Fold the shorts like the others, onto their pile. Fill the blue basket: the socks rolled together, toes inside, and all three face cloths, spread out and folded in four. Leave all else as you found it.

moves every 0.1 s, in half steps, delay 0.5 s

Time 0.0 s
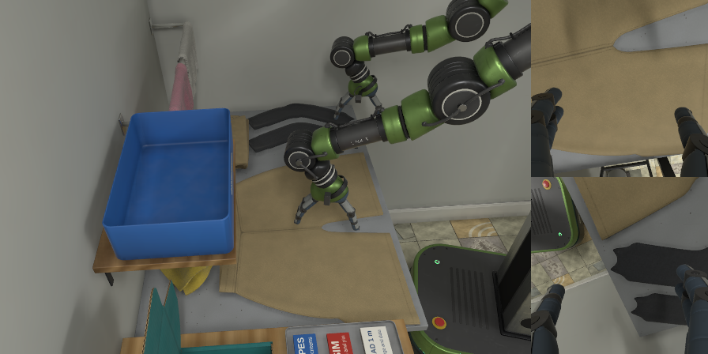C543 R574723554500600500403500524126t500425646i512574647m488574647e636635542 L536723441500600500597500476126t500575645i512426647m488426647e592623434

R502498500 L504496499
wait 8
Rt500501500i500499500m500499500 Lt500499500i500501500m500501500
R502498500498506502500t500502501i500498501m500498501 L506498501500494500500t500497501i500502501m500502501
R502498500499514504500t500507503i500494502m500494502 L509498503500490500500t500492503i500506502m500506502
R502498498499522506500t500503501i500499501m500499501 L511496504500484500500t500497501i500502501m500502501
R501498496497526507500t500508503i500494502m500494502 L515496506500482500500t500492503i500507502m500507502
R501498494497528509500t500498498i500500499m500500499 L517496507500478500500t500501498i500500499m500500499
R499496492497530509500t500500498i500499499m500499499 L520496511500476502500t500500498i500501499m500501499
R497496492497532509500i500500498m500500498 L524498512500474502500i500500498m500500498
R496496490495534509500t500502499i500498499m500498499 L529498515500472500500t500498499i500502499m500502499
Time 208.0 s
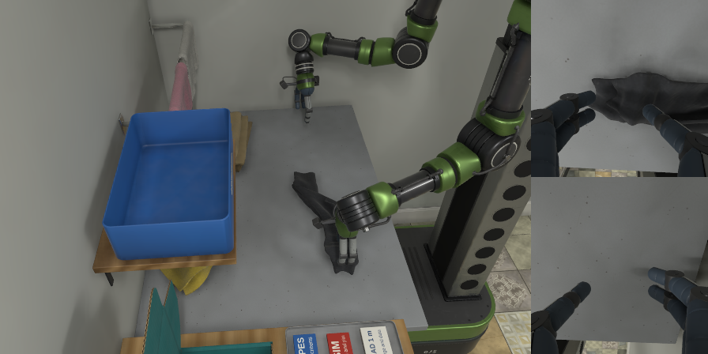C543 R530730574499600500480500598065t500458646i512540647m488540647e608666562 L546739432500600500496500600055t500536646i512464647m488464646e625667448

Ri500504501
hold
R502500498
hold
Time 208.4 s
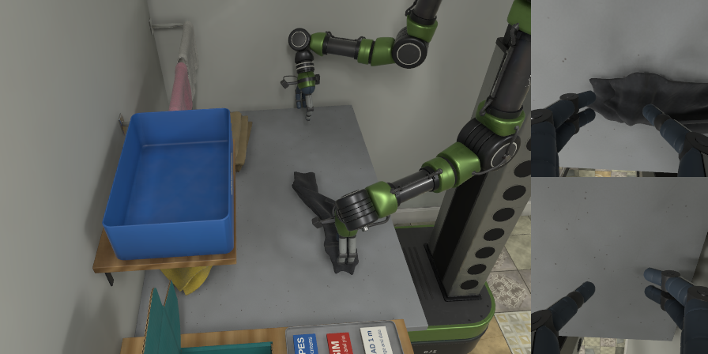C543 R531730574500600500479500598053t500465645i512534646m488535646e608666562 L546740432500600501496499600055t500536646i512464647m488464646e625667448

hold
L502498502
L502498504 B500502500
L502498508 B500504500
R502498498 L501500512 B500506500
L501500516 B500507500
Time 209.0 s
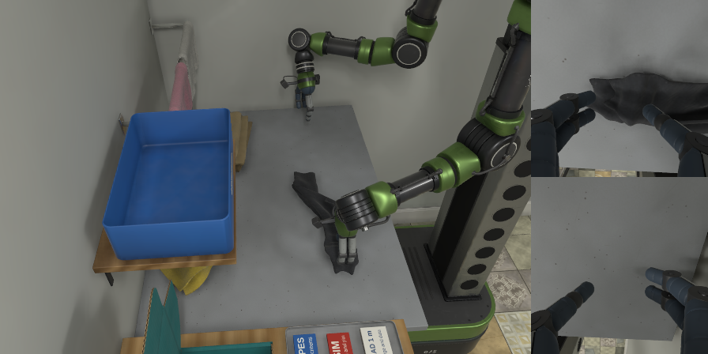C543 R531730574500600500479500598060t500461645i512538647m488537646e608666562 L546740432500600501496499600055t500536646i512464647m488464646e625667448

L501500520 B500509500
L501500526 B500511500
L502500530 B500512500
L500500532500500500500 B500513500
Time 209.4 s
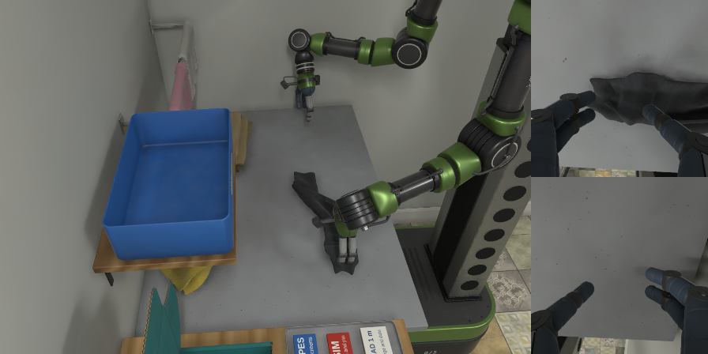C543 R531730573500600500479500598060t500461645i512538647m488537646e608666561 L546739432500600500496500600055t500536646i512464647m488464646e625667447

L500498536 B500514500
L500498538 B500516500
L500498540 B500516500
L500500540 B501517500
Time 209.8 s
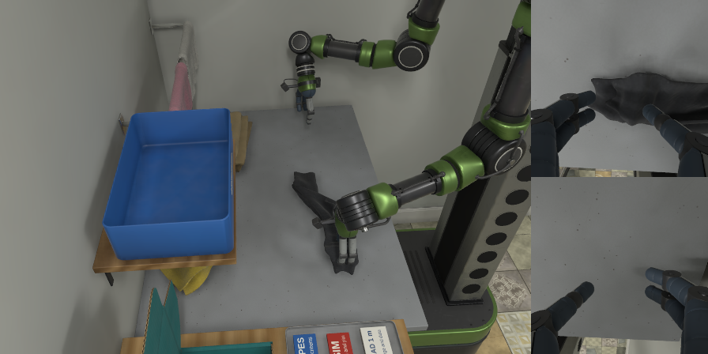C543 R531730568500600500479500598060t500461645i512538647m488537646e608666557 L546740431500600500496500600055t500536646i512464647m488464646e626667443

L500500542 B501517500
L501500544 B500517500
L500500542 B500516500
L502498542 B500516500
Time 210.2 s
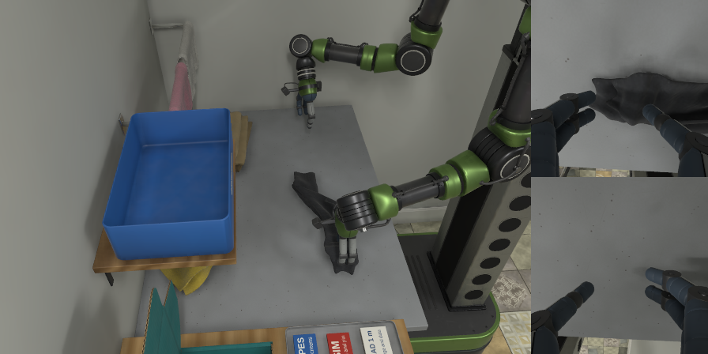C543 R531730562500600500479500598060t500461645i512538647m488537646e609666550 L546739431500600500496500600055t500536646i512464647m488464646e628667437

L500498540 B500515500
L500498538 B500514500
L500498536 B500513500
L500498534 B500512500
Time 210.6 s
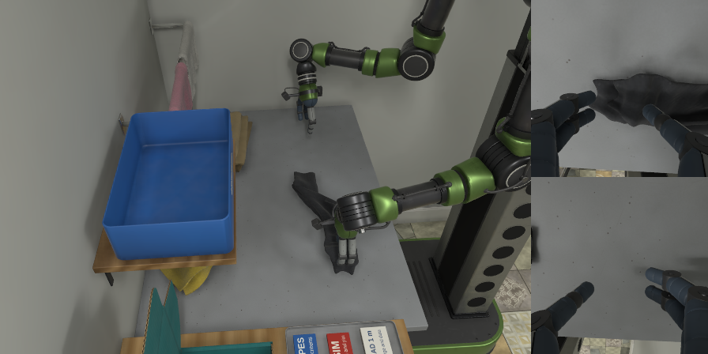C543 R531730555500600500479500598060t500461645i512538647m488537646e609666543 L546740431500600500496500600055t500536646i512464647m488464646e630667430

L502500528 B500511500
L501500524 B500509500
L501500520 B500507500
L501498516 B500505500
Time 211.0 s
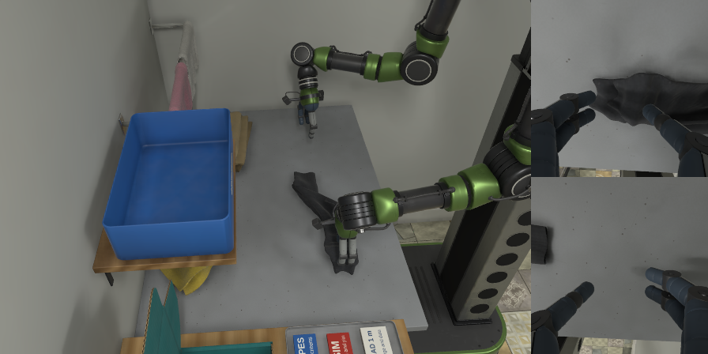C543 R532730549500600500479500598060t500461645i512538647m488537646e609666537 L546739431500600500496500600055t500536646i512464647m488464646e631667423

L501498512 B500504500
hold
hold
hold
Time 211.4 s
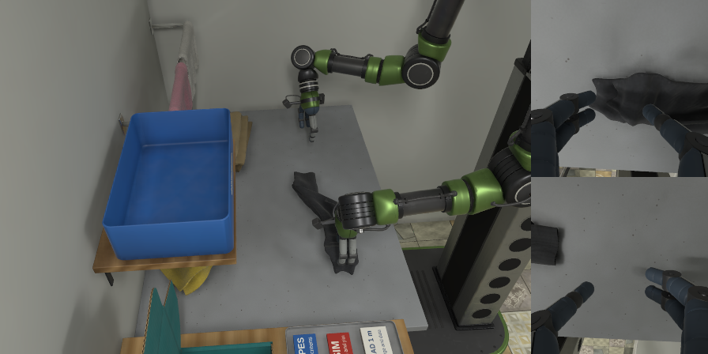C543 R532730545500600500479500598060t500461645i512538647m488537646e609666533 L546740431500600500496500600055t500536646i512464647m488464646e631667419

L502502502
L502508502502500500500
L502514504
L502520504
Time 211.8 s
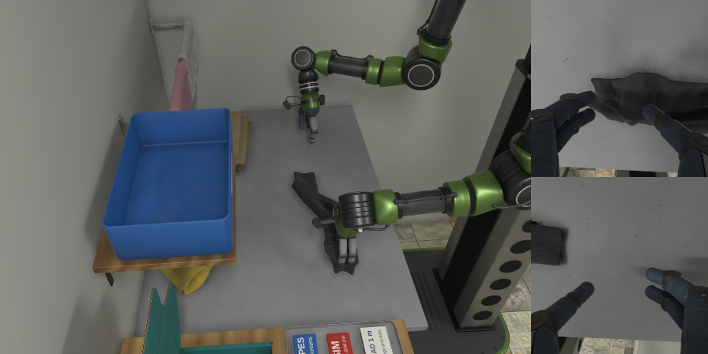C543 R532730544500600500479500598060t500461645i512538647m488537646e609666532 L546739432500600500496500600055t500536646i512464647m488464646e632667418

L502524506504500500500
L504528506
L502526506
L502524504502500502500
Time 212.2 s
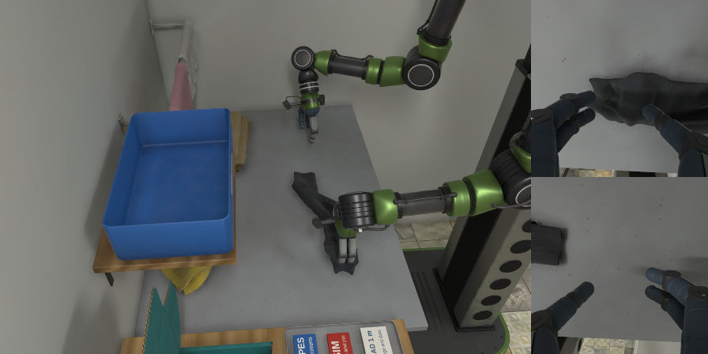C543 R532730544500600500479500598060t500461645i512538647m488537646e609666532 L546741432500600501496499600055t500536646i512464647m488464646e631667418

L502520504
L502516502
L502512500
L502508500
